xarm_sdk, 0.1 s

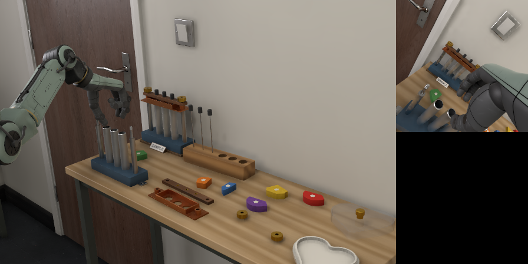R 607 322 192, 15 -1 -99, 98 15 14, 41, tips 19 26 148, 31 86 150, 8 86 150, -13 48 79. Base. Camera -97 -1155 749, 53 77 -36, 81 -58 -5
arm.set_servo_cartesian([606.7, 322.2, 191.5, 171.7, 1.7, 98.3])
arm.set_gripper_position(301)
arm.move_thumb(19.0, 26.4, 148.3)
arm.move_index(30.6, 86.3, 149.8)
arm.move_middle(8.2, 86.4, 149.6)
arm.move_ring(-13.4, 48.3, 79.4)
base.move(0.0, 0.0, 0.0)

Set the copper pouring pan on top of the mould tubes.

arm.set_servo_cartesian([613.7, 273.3, 185.4, 165.7, 1.3, 98.1])
arm.set_gripper_position(435)
arm.move_thumb(19.0, 16.3, 148.3)
arm.move_index(30.6, 95.9, 149.8)
arm.move_middle(8.2, 96.4, 149.6)
arm.move_ring(-13.4, 48.9, 79.1)
base.move(-0.1, 0.0, 0.0)
